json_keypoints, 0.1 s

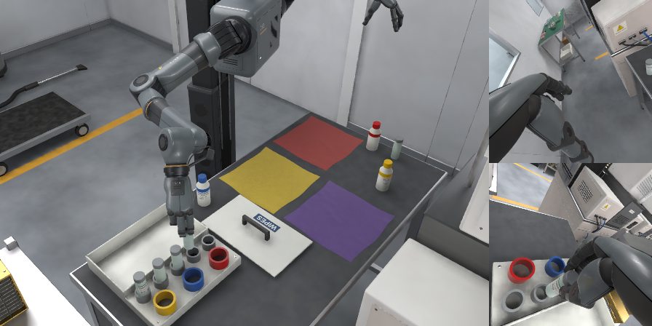R 221 -776 163, 0 -1 -100, 49 -87 1, 20, tips 17 29 123, 25 66 124, 6 65 124, -14 43 57. L 478 266 360, -1 -1 -100, -100 0 1, 96, tips 17 13 122, 29 -106 123, 6 -107 125, -18 -107 121. Base. Camera 700 -1469 1039, -32 71 -63, 91 41 0
{"right": {"points": [220.4, -774.5, 282.7, 211.0, -758.3, 162.4, 230.6, -793.4, 162.9], "thumb": [16.9, 28.9, 123.4], "index": [25.2, 65.7, 124.3], "middle": [5.6, 65.4, 123.9], "ring": [-13.6, 43.1, 56.7]}, "left": {"points": [478.7, 267.0, 479.7, 419.9, 266.5, 360.1, 535.9, 266.2, 359.3], "thumb": [16.9, 12.7, 122.0], "index": [29.1, -106.0, 123.5], "middle": [5.6, -107.0, 124.6], "ring": [-18.0, -107.0, 121.0]}, "base": [0.0, 0.0, 0.000]}

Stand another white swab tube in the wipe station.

{"right": {"points": [219.7, -774.2, 274.5, 213.8, -764.9, 154.3, 226.2, -787.0, 154.7], "thumb": [18.2, 38.9, 121.2], "index": [24.3, 59.6, 122.6], "middle": [5.6, 61.1, 122.3], "ring": [-13.4, 42.7, 56.7]}, "left": {"points": [479.2, 267.4, 479.5, 420.3, 266.9, 359.9, 536.3, 266.6, 359.1]}}
